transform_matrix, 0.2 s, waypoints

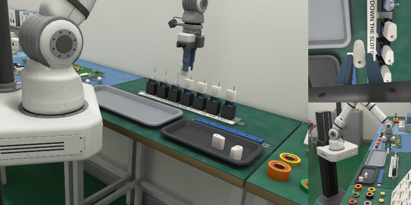R 508 253 977, -1 0 -100, 78 62 -1, 21. Base. Camera 97 -739 1212, 27 90 -33, 96 -26 7
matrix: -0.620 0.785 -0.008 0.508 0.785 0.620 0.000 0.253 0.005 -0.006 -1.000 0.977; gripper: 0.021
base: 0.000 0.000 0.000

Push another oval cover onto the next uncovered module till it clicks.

matrix: -0.601 0.799 -0.009 0.514 0.799 0.601 0.006 0.348 0.011 -0.004 -1.000 0.976; gripper: 0.015
